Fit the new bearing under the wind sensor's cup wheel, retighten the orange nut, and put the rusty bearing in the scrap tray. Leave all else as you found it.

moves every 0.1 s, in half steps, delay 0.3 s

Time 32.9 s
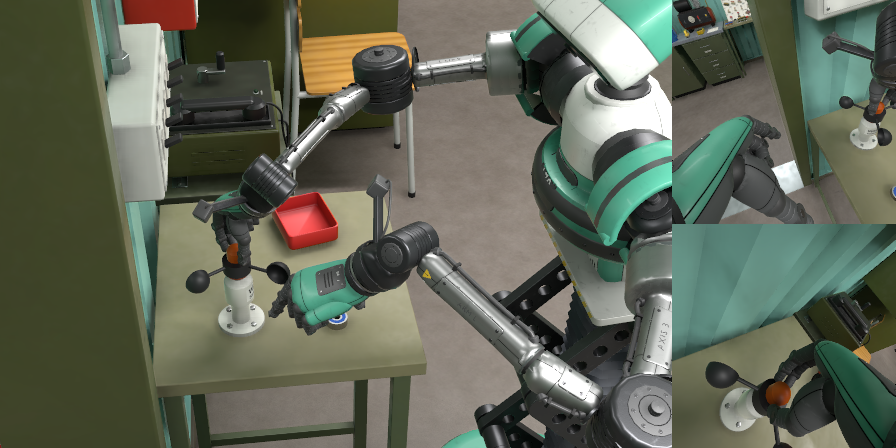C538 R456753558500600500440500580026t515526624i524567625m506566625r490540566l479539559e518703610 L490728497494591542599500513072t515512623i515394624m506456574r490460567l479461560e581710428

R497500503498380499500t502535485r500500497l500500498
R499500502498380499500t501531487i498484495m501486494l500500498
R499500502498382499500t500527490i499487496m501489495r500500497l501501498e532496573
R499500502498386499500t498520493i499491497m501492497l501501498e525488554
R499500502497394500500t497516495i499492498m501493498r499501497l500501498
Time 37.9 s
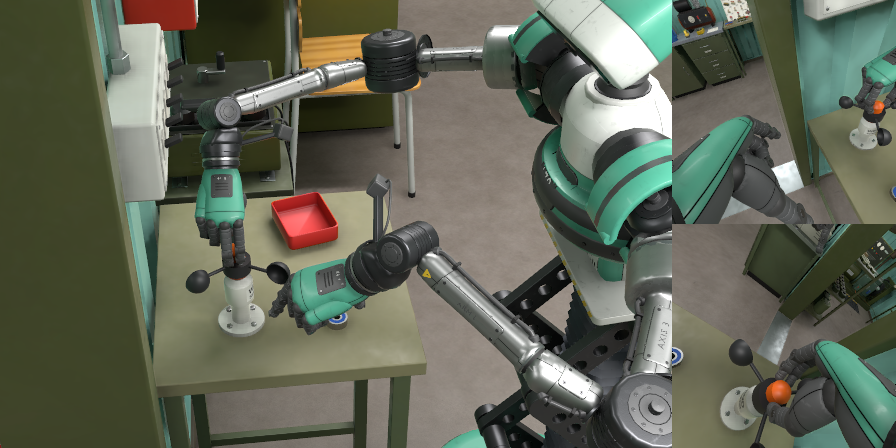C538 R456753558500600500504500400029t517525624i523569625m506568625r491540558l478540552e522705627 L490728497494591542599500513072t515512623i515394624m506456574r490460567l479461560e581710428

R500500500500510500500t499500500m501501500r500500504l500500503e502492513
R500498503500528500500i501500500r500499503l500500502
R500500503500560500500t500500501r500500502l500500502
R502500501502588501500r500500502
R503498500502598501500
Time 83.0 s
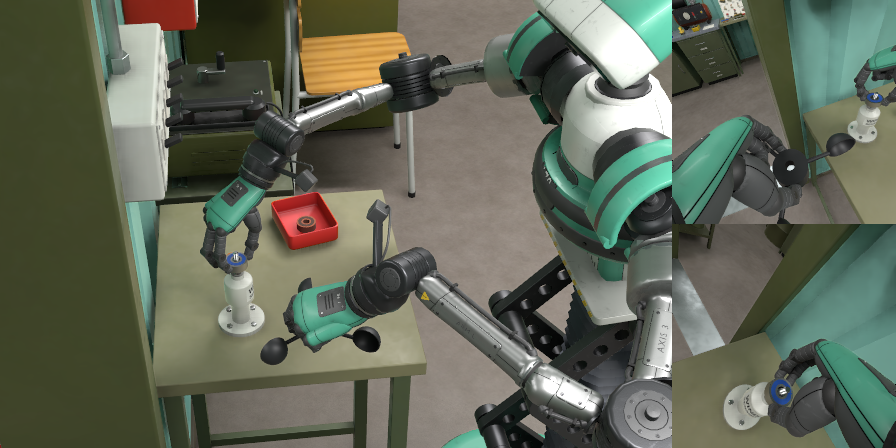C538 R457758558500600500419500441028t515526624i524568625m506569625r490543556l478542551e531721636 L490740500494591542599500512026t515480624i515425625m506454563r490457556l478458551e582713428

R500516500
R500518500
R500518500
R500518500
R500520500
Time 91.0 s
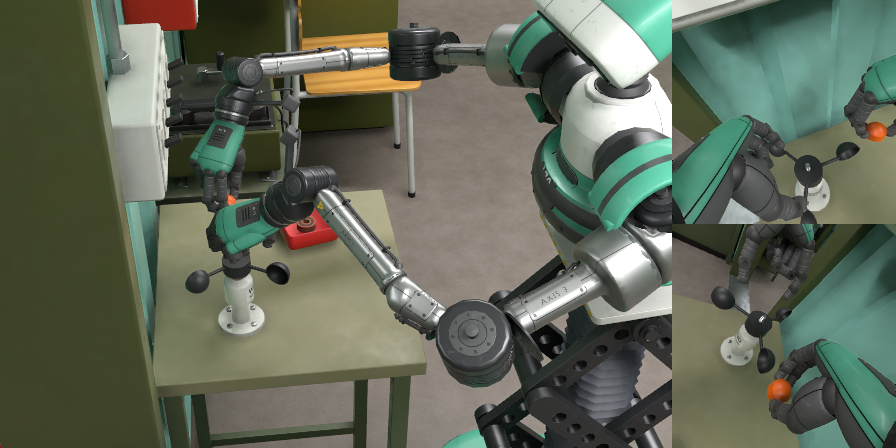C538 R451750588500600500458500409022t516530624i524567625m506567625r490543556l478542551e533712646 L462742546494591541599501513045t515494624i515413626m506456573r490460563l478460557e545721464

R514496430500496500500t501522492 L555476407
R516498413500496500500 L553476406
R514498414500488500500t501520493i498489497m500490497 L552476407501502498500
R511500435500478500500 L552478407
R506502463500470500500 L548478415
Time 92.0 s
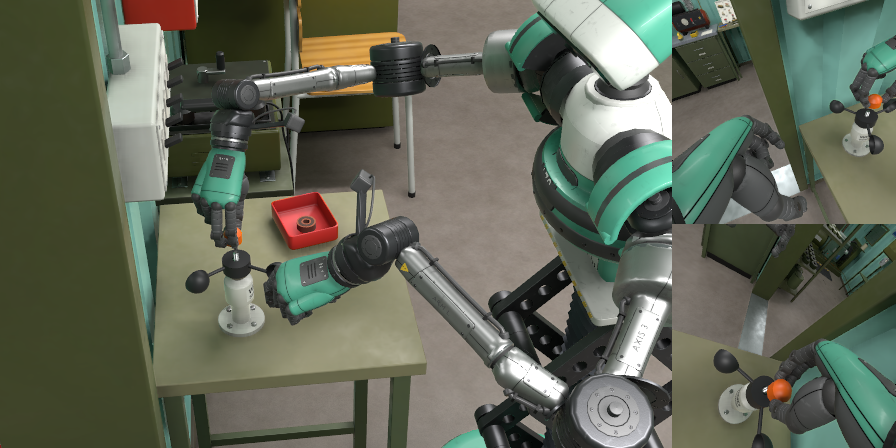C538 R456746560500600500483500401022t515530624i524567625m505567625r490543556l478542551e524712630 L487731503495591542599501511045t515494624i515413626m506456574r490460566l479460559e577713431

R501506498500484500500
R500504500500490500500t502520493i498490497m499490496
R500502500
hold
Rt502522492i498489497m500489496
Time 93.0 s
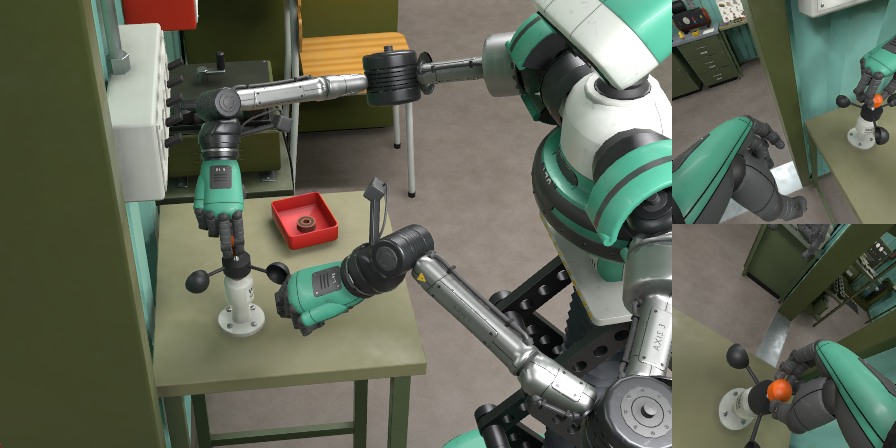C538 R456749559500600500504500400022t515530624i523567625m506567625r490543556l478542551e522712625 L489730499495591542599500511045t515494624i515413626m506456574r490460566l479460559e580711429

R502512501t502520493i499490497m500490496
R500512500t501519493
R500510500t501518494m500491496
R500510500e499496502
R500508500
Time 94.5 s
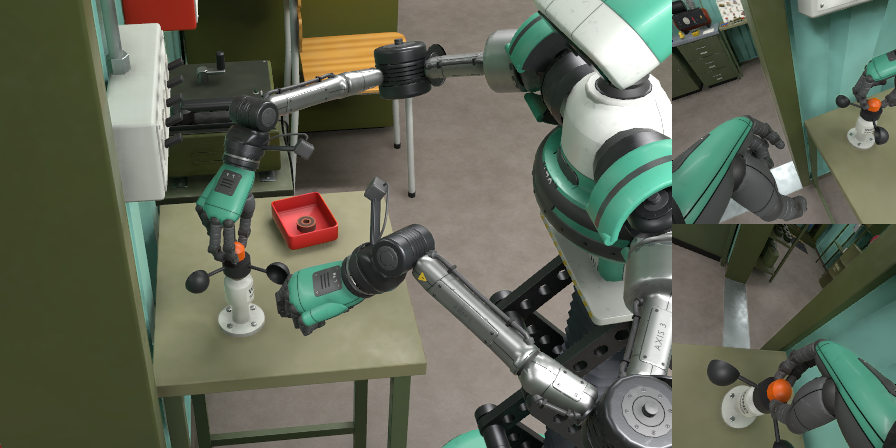C538 R457753559500600501438501422021t515530624i524566625m506566624r490543556l478542551e529714638 L489730499495591542599500511045t515494624i515413626m506456574r490460566l479460559e580711429

R500502497502610501500e476506442
R500500497502610501500t501522492m500490496
R500498497502610501500
R500496497502610501500
R500494497503608500500e479494394
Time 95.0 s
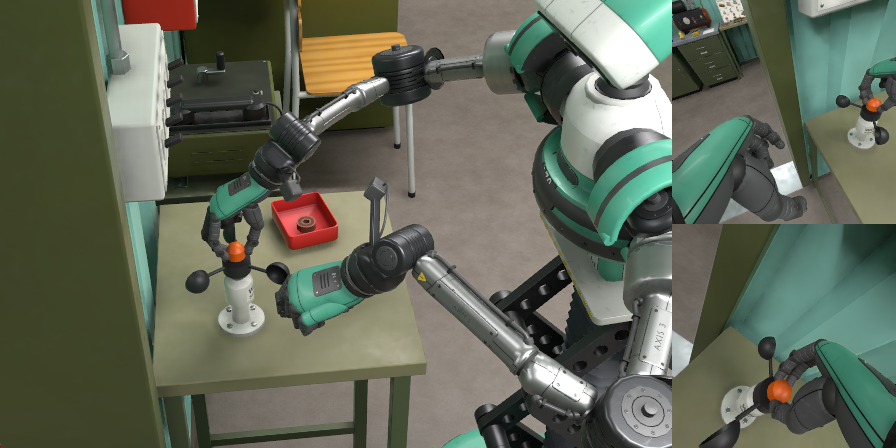C538 R457753558501600500400501494021t515530624i524566625m506566624r490543556l478542551e526716632 L489730499495591542599500511045t515494624i515413626m506456574r490460566l479460559e580711429

R500492497503596500500
R501492498503576500500e487476424
R500492500502544501500t503521492i498490497e490476460
hold
Rt503520493m500490496
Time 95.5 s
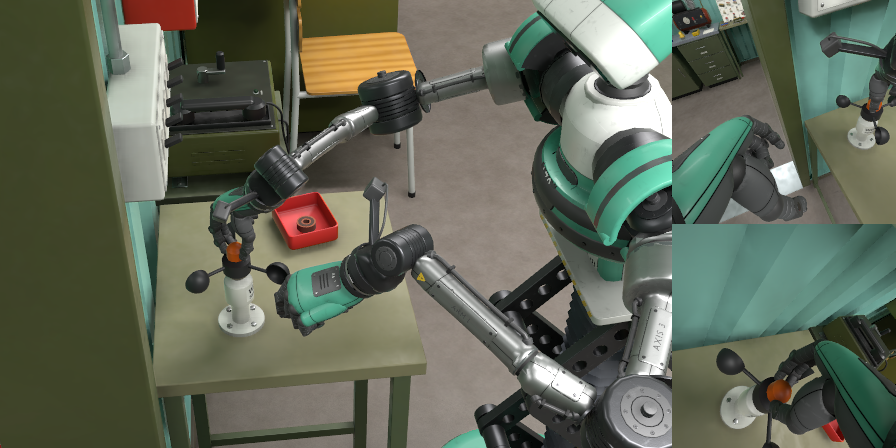C538 R457753558501600500434501575022t514530624i524566625m506567625r490543556l478542551e521716609 L489730499495591542599500511045t515494624i515413626m506456574r490460566l479460559e580711429

Rt503521493
hold
R502494501t501511497i499495499m500495499
R500498503t499500500i501500500m500499500
R500500503500494500500t500499500i500501500m500501500
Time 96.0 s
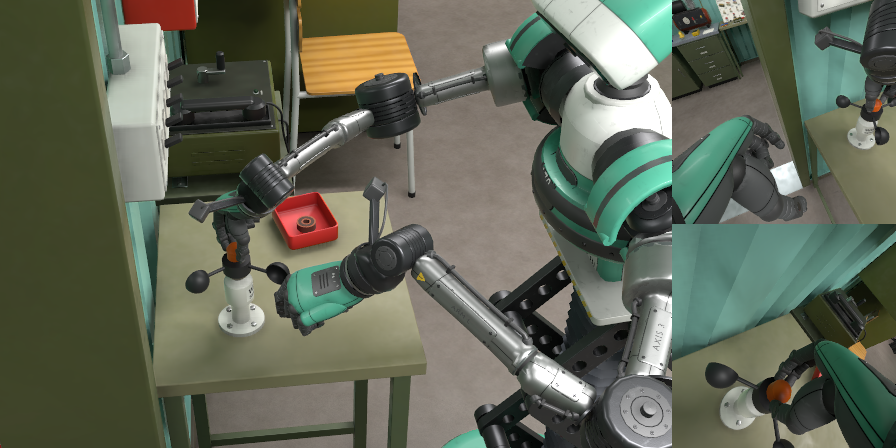C538 R457752558500600500450500586022t515530624i524567625m506567625r490543556l478542551e520713604 L489730499495591542599500511045t515494624i515413626m506456574r490460566l479460559e580711429

R500500503500486500500t500499500i500502500m500502500
R500500503500460500500t500499500i499503500m500503500
R499502502500424500500t500498500i500503500m500503500
R500502503498394499500t500494500i500504500m500504500r500499504l500499503e514500605
R503502503500382497500t500494500
R503502503500378497500r500498507l501498506
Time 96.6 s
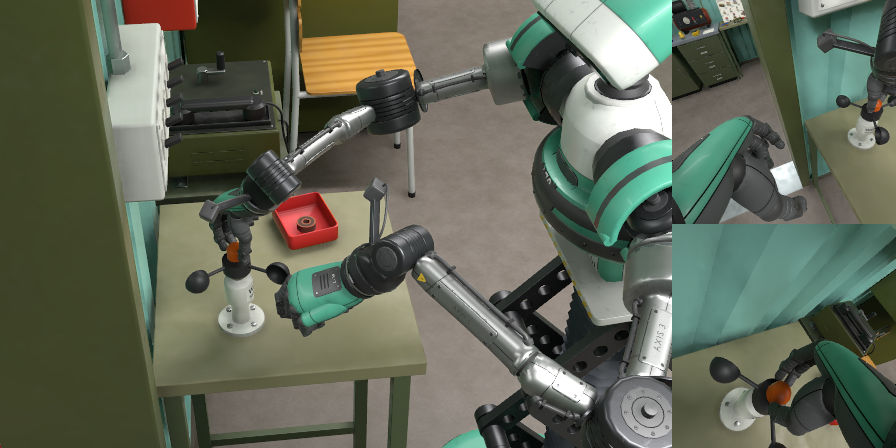C538 R456752558500600500428500569029t515526624i524570625m506570625r490543556l478542551e521714612 L489730498495591542599500511045t515494624i515413626m506456574r490460566l479460559e580711429

R503502500498378499500t500499500l500499503e531492592
R501500498496380499500r499501503l500500503
R501498498496382499500r500500502l500500502
R499500502498384499500r500500502e510484531
R499500502497390500500
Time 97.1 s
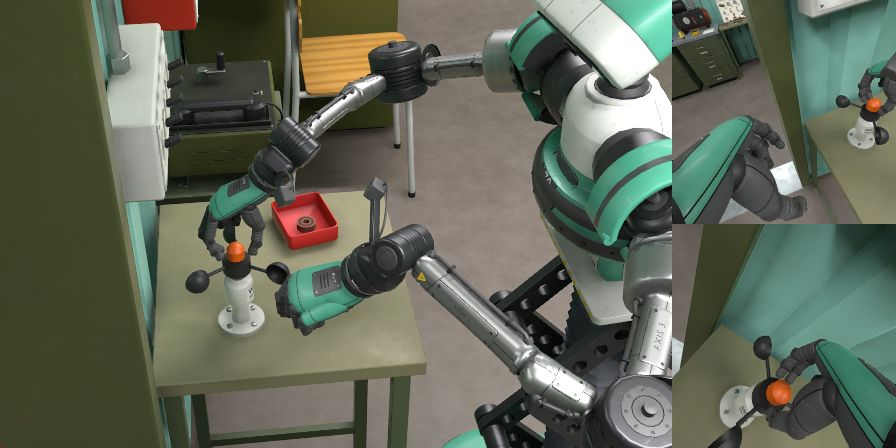C538 R457753558501600501403501474037t515520624i524573625m506573625r490541563l478540557e527713635 L489730499495591542599500511045t515494624i515413626m506456574r490460566l479460559e580711429

R497498500496394499500t500503500i500497500m500497500r500499502l501499502
R498500499497392497500t500505500i500495500m500495500
R498498499498394499500i500495500m500495500
R501498498497420500500t500504500i500495500m500495500
R501498498497456500500t500504500i500496500m500496500
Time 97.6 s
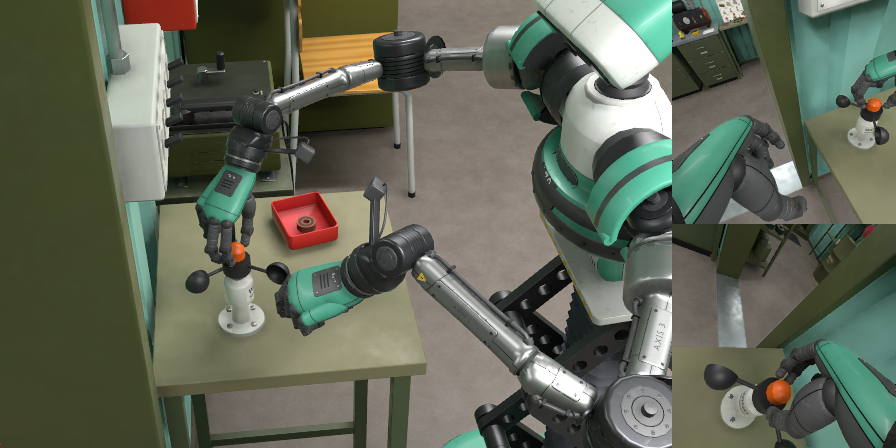C538 R456753558500600501456501410034t515522624i524571625m506571625r490540566l479539559e527711637 L489730499495591542599500511045t515494624i515413626m506456574r490460566l479460559e580711429

R500500500500508500500t500502500i500499500m500499500
R500500500502552501500t501517495i499493498m500494497r500500498l500501498e517502544
R502500501502584501500t503531488i498486495m499487494r500500497l500500497
R502500501502598501500t503532487i498485495m499486494r500500497l501500497
R501500498500604500500t503530488i498483494m500485494r500500497l501500497
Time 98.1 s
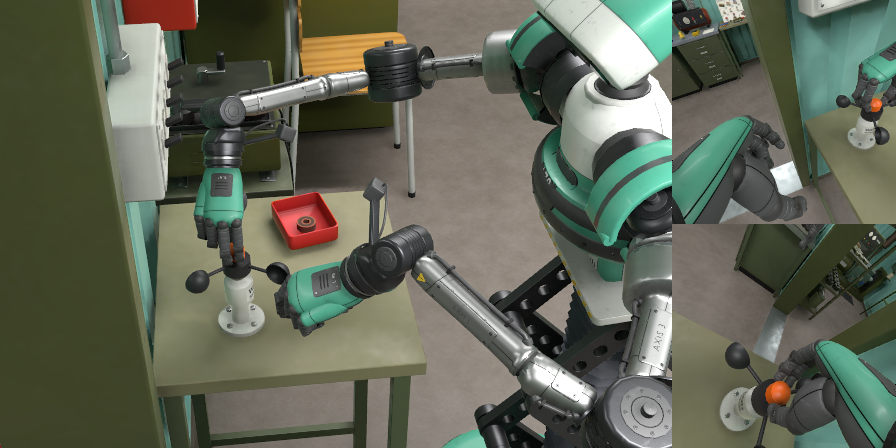C538 R456753558500600501485501401024t515526624i524566625m506565625r490540566l479539559e524711630 L489730499495591542599500511045t515494624i515413626m506456574r490460566l479460559e580711429

R501498498499606502500t503528489m500486494r500500497
R501500498499608502500t503525491i497486495m500488495r500500497l500500498
R501500498502614501500t503522493i497489497m500490497r500500497l500500498
R500498497502620501500t502518495i498491498m500492498l500501498
R500498497502622501500t502515496i499491498m500493498r500501497l500501498
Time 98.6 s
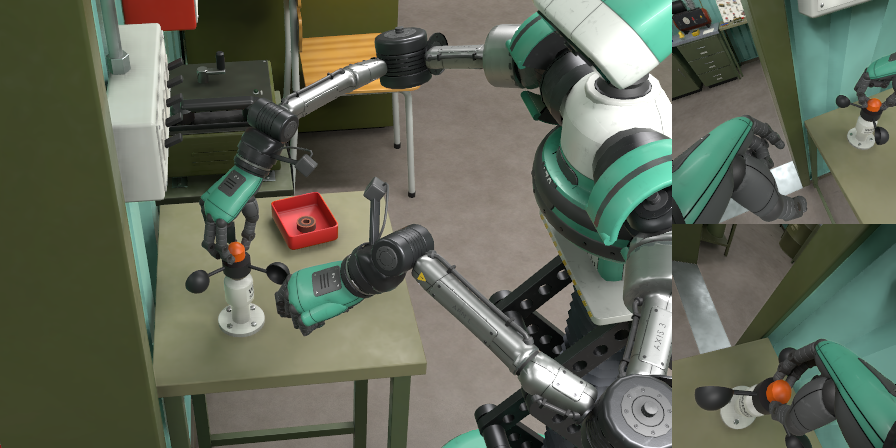C538 R456753558500600500420500440021t515529624i525565625m506564624r490540561l479539555e528710639 L489730499495591542599500511045t515494624i515413626m506456574r490460566l479460559e580711429

R498498499502622501500t501513497i499492498m500494498l500501498
R500498500501622498500t502511497i499494498m500496498e470504391
R501498498503616500500t501507498i499497499m500497499
R501498498503604500500t501502500i500499500m500499500r500500501l500500501
R501498498503580500500t501500500i500501500m500501500
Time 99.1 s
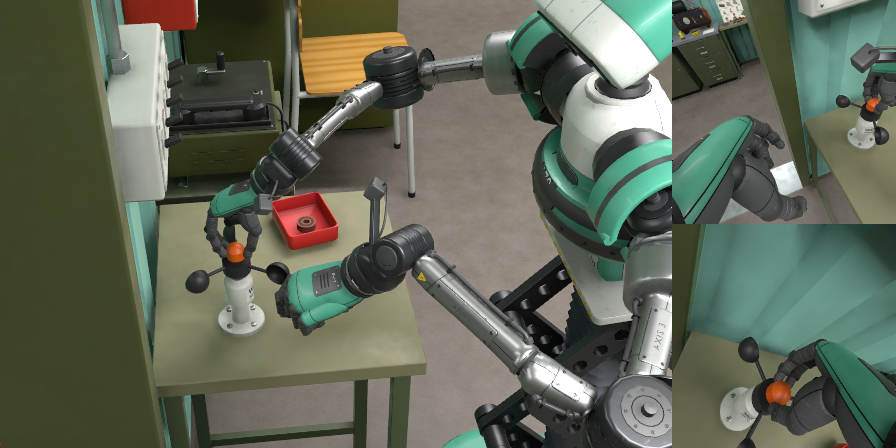C538 R456753558500600499407500537023t515527624i524565625m506564625r491541558l479540552e523713626 L489730499495591542599500511045t515494624i515413626m506456574r490460566l479460559e580711429

R501498498501544498500t501499500i500502500m500502500
Rt501499500i500503500m500502500
Rt501498500i500503500m500502500
Rt500495500i500506500m500506500r500500502l500500502
Rt500496500r500498503l500500503
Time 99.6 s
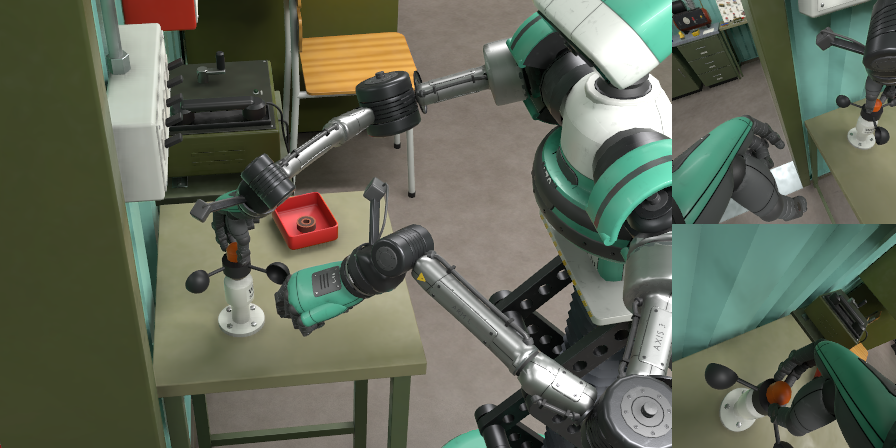C538 R456753558499600500449500586027t514525624i524567625m506567626r491541558l478541553e520713605 L489730499495591542599500511045t515494624i515413626m506456574r490460566l479460559e580711429

Rr500498503l500500503
R502500501500494500500r500500502l500500503
R502500501500482500500r500500502
R502500501500448500500r500500502l500500502e502498555
R499500502498412499500r500500502
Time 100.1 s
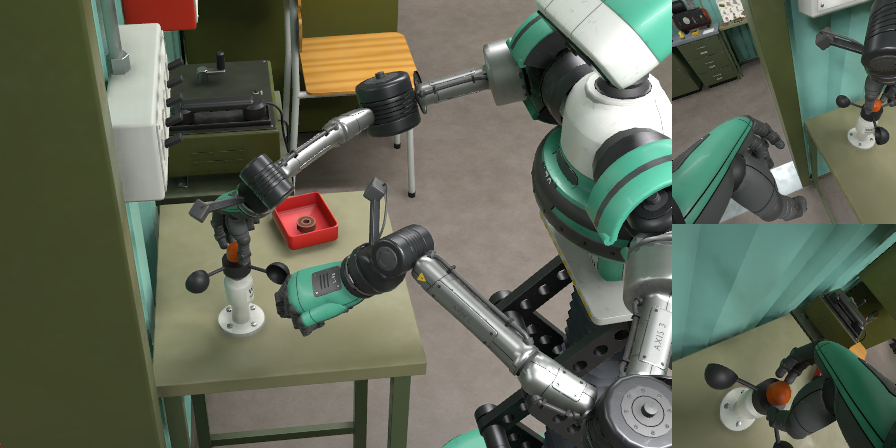C538 R456753558500600500448500586037t515521624i524573625m506573626r491539562l478540556e520713605 L489730499495591542599500511045t515494624i515413626m506456574r490460566l479460559e580711429

R500500503500388497500r499501503l501499502
R502500501500380497500e523494610
R502500501498378499500
R500500500498378499500
R500498500497380500500
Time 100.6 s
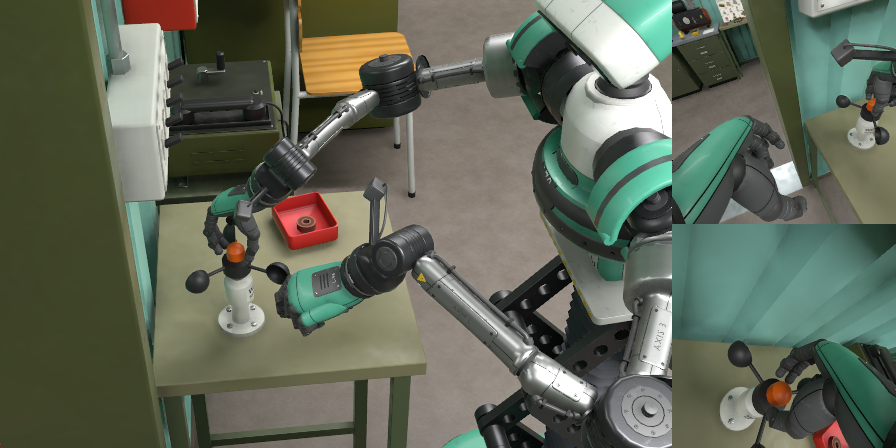C538 R456753558501600501404500530038t515520624i524573625m506573626r490540566l479540559e523713625 L489730499495591542599500511045t515494624i515413626m506456574r490460566l479460559e580711429

R500498500496382499500e520484547
R499498502496388499500
R497496500497392500500
R497498500497394500500t500505500i499495500m500494500
R497498500497392497500
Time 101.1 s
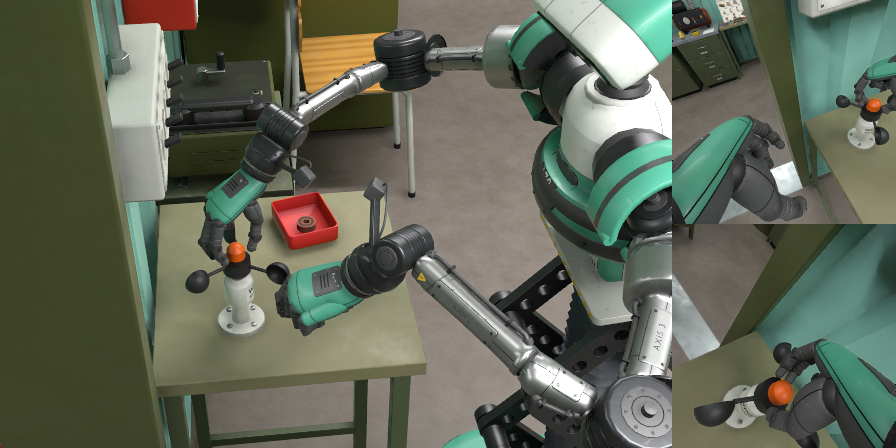C538 R457753558501600501419501441038t515520624i524573625m506573626r490540566l479539559e528711638 L489730499495591542599500511045t515494624i515413626m506456574r490460566l479460559e580711429

R498498499497400497500t500505500i500495500m500494500
R501498498497428500500t500505500i500495500m500496500
R501498498499470502500t500501500i500499500m500498500e490490478
R502500501502524501500t501518495i499492498m500492497r500501498l500500499
R502500501502564501500t503531488i498486495m499486493r500500497l500500497
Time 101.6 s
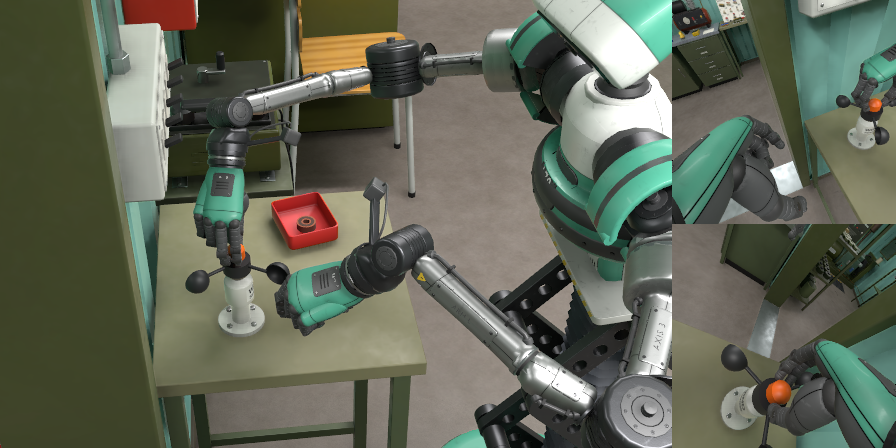C538 R456753558501600500494500400027t515525625i524568625m506567626r490540566l479539559e524711630 L489730499495591542599500511045t515494624i515413626m506456574r490460566l479460559e580711429

R502500501500588500500t503532487i498486495m499485493
R500500500500598500500t503529489i498486495r500500497l501500497
R501500498502602501500t503527490m500486494r500500497
R501500498502604501500t503524491i498487496m500487495l501501498
R500500500500608500500t503521493i499490497m500489496r500500497l500500498
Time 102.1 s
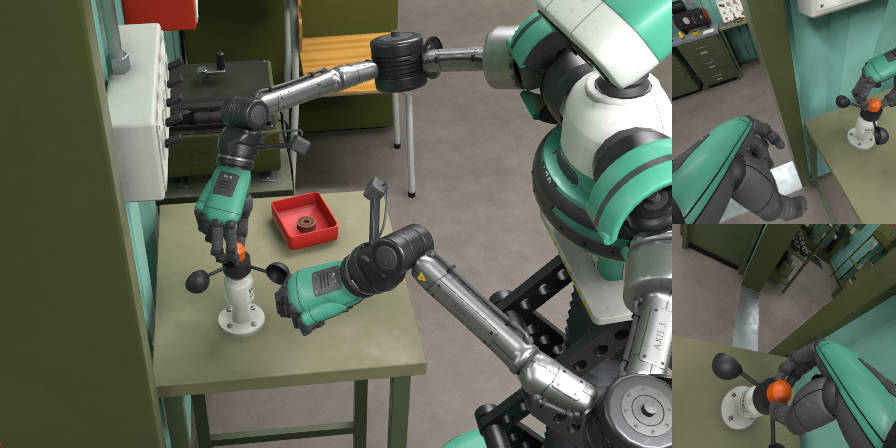C538 R456753558501600501450501413021t515529624i524565625m505565625r490540563l479540556e527710637 L489730499495591542599500511045t515494624i515413626m506456574r490460566l479460559e580711429

R500500500500614500500t503518495i499491498m500491497l500500498
R500498500502620501500t502516495i499492498m500492497r500501497l500500498
R498498499502622501500t502514496i498493498l500501498
R498498499502624501500t502512497i498494499m500493498r500501498l500501498
R500498500502622501500t502513497r500501499
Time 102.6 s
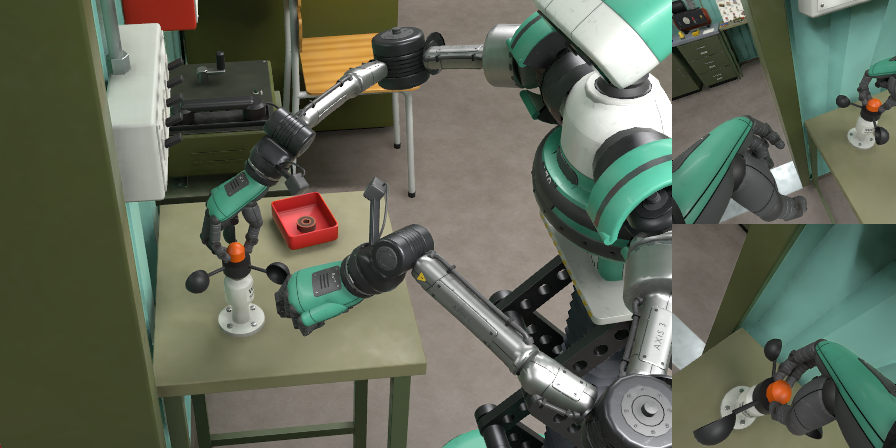C538 R457753558501600500402501479022t515528624i524565625m506565625r490540559l479540553e527709637 L489730499495591542599500511045t515494624i515413626m506456574r490460566l479460559e580711429

R501498498503614500500t501507498i500497499m500497499e477500390
R501498498503600500500t500501500i501500500m500500499r500500501l500499501
R503498500503568497500t501500500i501501500m500501500
R503498500501524498500t501499500i500502500m500502500
R502498501501472498500t501498500i500503500m500502500
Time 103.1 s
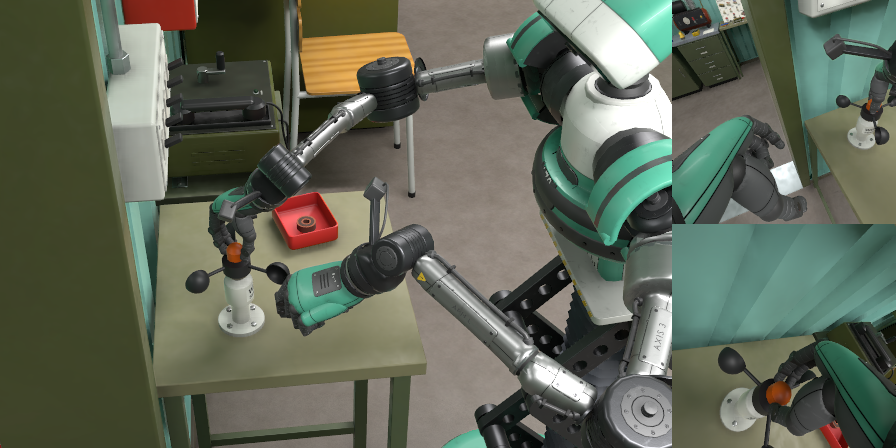C538 R456753558499600499430500572023t514526624i524565625m506565625r490541557l478541551e520712615 L489730499495591542599500511045t515494624i515413626m506456574r490460566l479460559e580711429

R502500501501424498500t500498500i500503500m500502500
R500500503500392497500t500495500i500505500m500506500r500500502l501500502e514494605
R503502503500380497500t500496500m500505500r500499504l501498503
R502500501498380499500i500503500l501499505
R503502500498380499500e531492592
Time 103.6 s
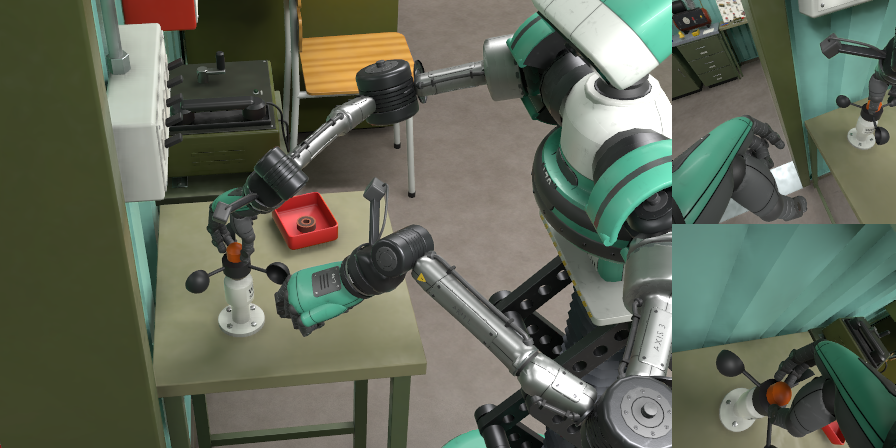C538 R456753558500600501422499562030t514524624i524569625m506569626r490541558l478540553e520712613 L489730499495591542599500511045t515494624i515413626m506456574r490460566l479460559e580711429

R500500500498380499500r500500502l500501503
R500500500497382497500r500500502l500500502
R499500502497386497500t501500500r500500502e512486529
R499498502496392499500r500500502
R497496500497396500500t500503500i500497500m500497500r500500502l500500501
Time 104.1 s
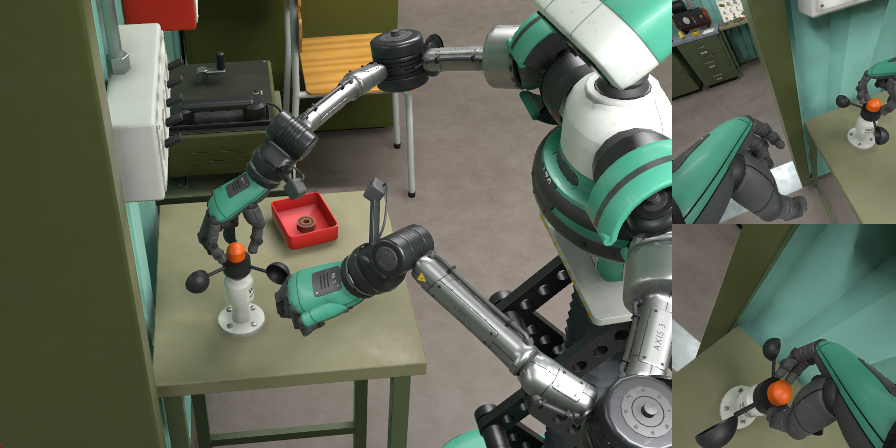C538 R457753558500600501407501464037t514520624i524572625m506573626r490540563l479539558e526710636 L489730499495591542599500511045t515494624i515413626m506456574r490460566l479460559e580711429

R498498499498394499500t500505500i500495500m500495500
R498498499498394499500t500505500i500495500m500495500
R498498499496418499500t500504500i499495500m500495500
R500498500497452500500t500504500m500496500
R502500501500502500500t500502499i500499499m500499499
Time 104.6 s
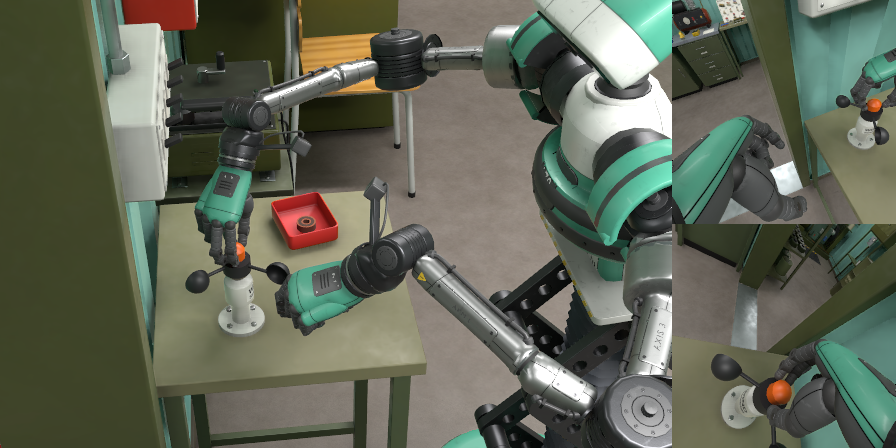C538 R456753558500600501472501404030t515524624i524569625m506569626r490540566l478539560e526709635 L489730499495591542599500511045t515494624i515413626m506456574r490460566l479460559e580711429

R502500501502548501500t501514496i499493498m500494497r500501499l501500498e516496543
R502500501502582501500t502525491i498488496m500489495r500500497
R502498501502596501500t504532487i498484495m500486494l501500497
R500500500499600502500t504535485i497481493m499484493r500500497
R501498498499600502500i497480493m499483492r500500497l501500497
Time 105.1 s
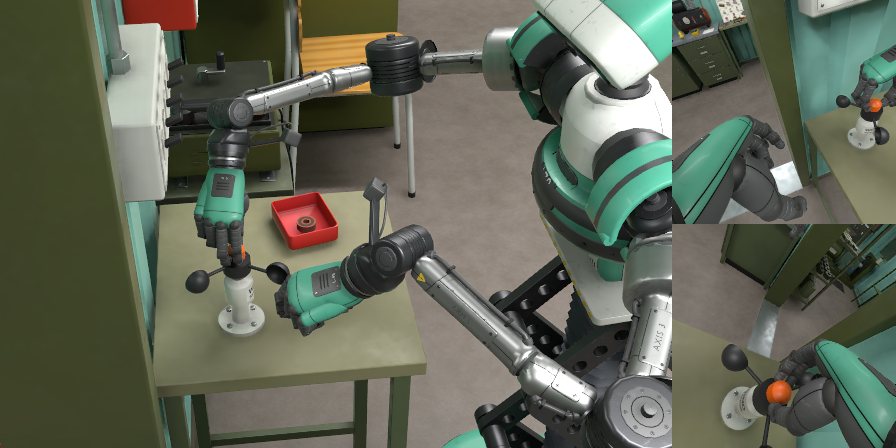C538 R456753558500600501472501404022t515528623i524565625m506565624r490540564l479539558e525709634 L489730499495591542599500511045t515494624i515413626m506456574r490460566l479460559e580711429

R501498498500602500500t504533486i497482493m499484493r500500497
R500498500500610500500t503529489i498484495m500486494r500500497l500500498
R500498500502616501500t503524492i499487496m501489496r500500497l500500498
R500498500502620501500t502520494i499489497m501491497l500501498
R500498500502622501500t502517495i498490497m500492497r499501498l500501498
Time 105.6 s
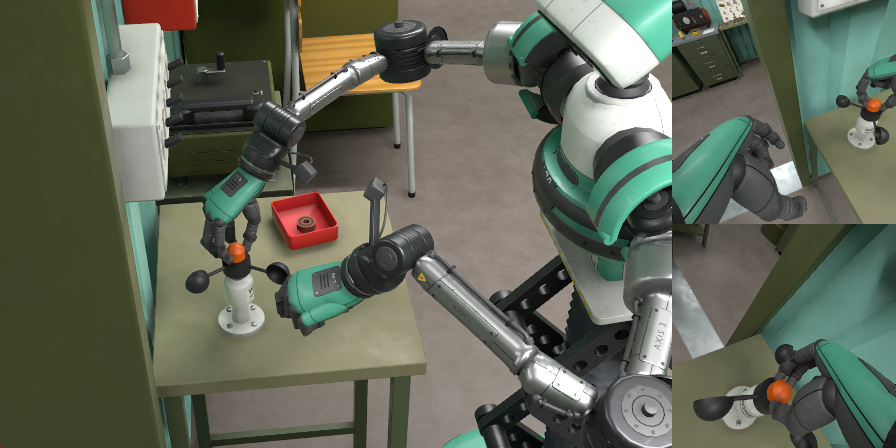C538 R457753558501600500413501451021t515529623i523565625m505564624r491540560l480539555e528707640 L489730499495591542599500511045t515494624i515413626m506456574r490460566l479460559e580711429

R498498499503624500500t501515496i498492498m500493498
R500498500503620500500t501510498i499495499m500496499r500501499
R500498500503608500500t500504499i500498499m500499499r501500500e482500393
R503498500503590500500t501501500i501501500m500501500r501499501l500500501
R503498500501554498500t501500500i500502500m500501500r500499501
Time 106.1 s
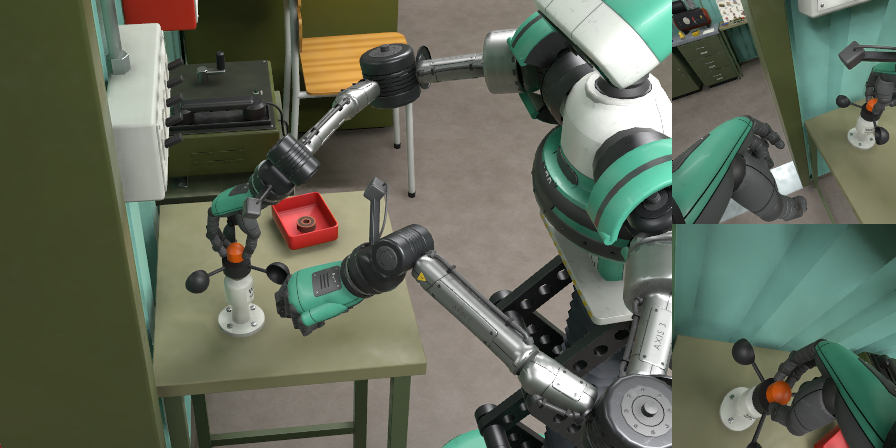C538 R456753558500600499419500558023t514527624i524564625m506564625r490541557l479540552e520711618 L489730499495591542599500511045t515494624i515413626m506456574r490460566l479460559e580711429

R503498500501522498500t501499500i500502500m500502500
Rt501498500i500502500m500502500
Rt501495500i500505500m500506500r500500501l501499501
Ri500506500r500500503l501499502
Ri499504500r500500504l501498503
